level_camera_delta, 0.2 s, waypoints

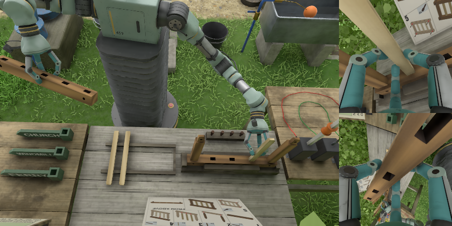R -439 678 554, 11 87 -48, 35 42 84, 44, tips 0 -36 147, 23 14 145, -22 14 145. L 419 948 364, -6 29 -96, -100 -1 5, 29, tips 0 25 147, 19 -11 145, -19 -11 146. Base. Camera 1849, 2 86 51, 100 -3 0

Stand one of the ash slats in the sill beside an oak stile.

R500498500500500500485t500518494i498489497m501488497 L500499500500500500506t500503500i503498500m497498500 B500499500
